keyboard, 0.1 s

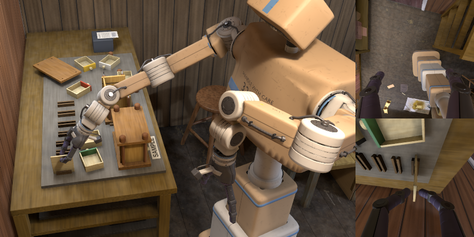R -372 1099 1179, -57 82 -6, 23 9 -97, 16, tips 0 -17 146, 0 16 146. L 148 883 799, 0 100 0, -47 0 88, 126, tips 0 75 146, 0 -74 147. Base. Camera 1205, 3 61 79, 100 -4 0

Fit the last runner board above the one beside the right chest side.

R> x2 thumb 0 3 0 index 0 -2 0
